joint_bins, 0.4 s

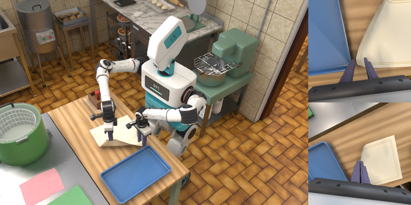R joints 114 6 -112 70 -61 82 99, 513 -14 975, 0 0 -100, -66 -75 0, 2. L joints 122 25 -123 118 109 -62 72, 363 94 898, 0 0 -100, -16 -99 0, 36. Torso joints 324. Base. Camera 1121 855 2266, -54 -48 -69, -69 72 4

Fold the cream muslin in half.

128 128 128 128 128 128 128 0 119 125 121 129 116 137 135 72 128 128 128 128
